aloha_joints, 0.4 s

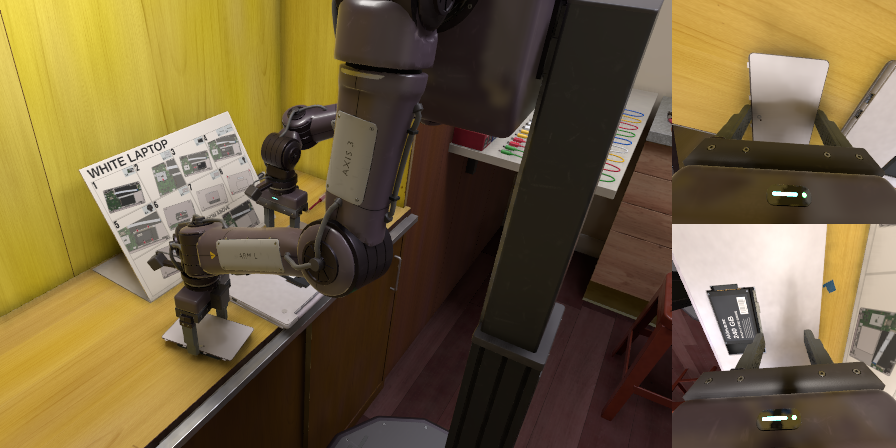R joints 20 11 -38 64 -56 -65 -3, 438 -76 835, 0 0 -100, 100 -1 0, 56. L joints -2 10 -9 74 -27 -67 -135, 399 214 787, 0 0 -100, 19 -98 0, 90. Torso joints 936. Base. Camera -160 725 1501, 42 -73 -54, -85 -52 5
[-0.042, 0.179, -0.152, 1.289, -0.466, -1.177, -2.350, 0.82, 0.358, 0.186, -0.658, 1.125, -0.970, -1.127, -0.047, 0.51, 0.936, 0.000, 0.000, 0.000]

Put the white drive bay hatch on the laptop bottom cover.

[-0.127, 0.077, 0.137, 1.473, -0.806, -1.178, -2.402, 0.78, 0.362, 0.198, -0.624, 1.194, -1.247, -0.979, -0.239, 0.88, 0.936, 0.000, 0.000, 0.000]
